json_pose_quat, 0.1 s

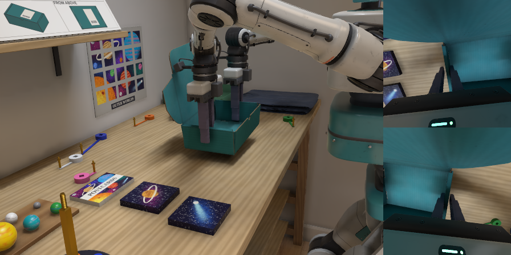R 443 -128 877, 0 1 -100, -2 -100 -1, 17. L 450 108 879, 0 -3 -100, -3 -100 3, 19. Base. Camera 65 983 1216, 42 -85 -31, -90 -43 -4
{"right": {"position": [0.443, -0.128, 0.877], "rotation": [0.004, -1.000, 0.012, -0.002], "gripper": 0.017}, "left": {"position": [0.450, 0.108, 0.879], "rotation": [0.015, 1.000, -0.014, -0.001], "gripper": 0.019}, "base": [0.000, 0.000, 0.000]}

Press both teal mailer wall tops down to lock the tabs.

{"right": {"position": [0.443, -0.134, 0.889], "rotation": [0.000, -1.000, 0.015, -0.002], "gripper": 0.015}, "left": {"position": [0.450, 0.116, 0.888], "rotation": [0.000, 1.000, -0.012, -0.001], "gripper": 0.017}}
